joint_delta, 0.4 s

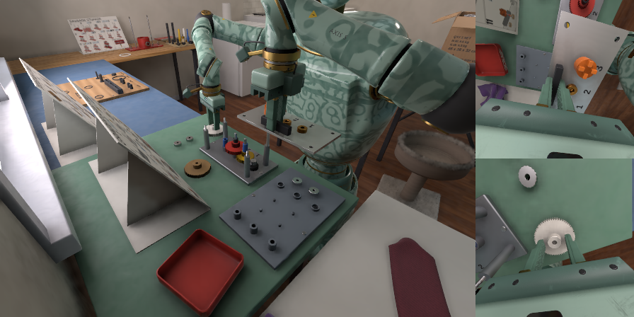R joints 131 51 -123 127 -110 84 -132, 441 -220 32, 0 0 -100, -2 -100 0, 40. L joints 121 38 -78 109 159 -135 -136, 474 158 213, 0 0 -100, -99 -16 -1, 12. Torso joints 183. Base. Camera 791 510 461, -43 -68 -59, -84 54 -1

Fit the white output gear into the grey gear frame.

R493500497500493493505500 L502499499497505499500488 B500500500
